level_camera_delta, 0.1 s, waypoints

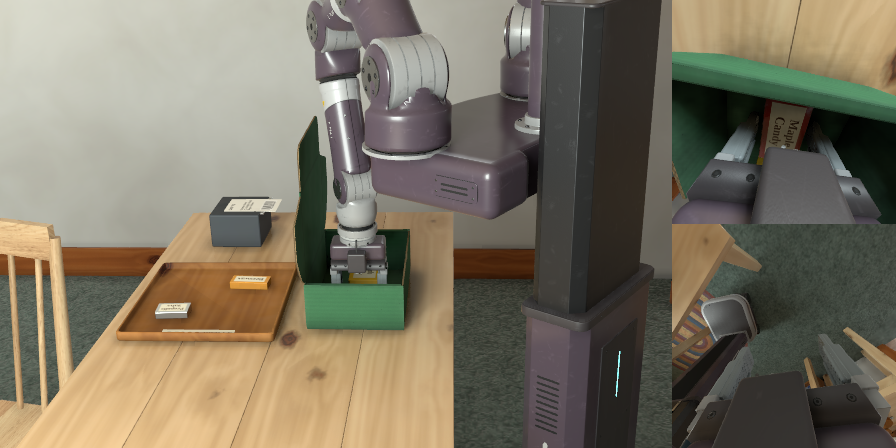R 477 442 1861, 0 100 0, 66 0 75, 94. L 11 718 1443, 0 100 0, -99 0 10, 69. Base. Camera 1520, -2 36 93, 100 5 0

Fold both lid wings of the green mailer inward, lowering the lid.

R500500499500500500500 L500457501500500501500 B500500500
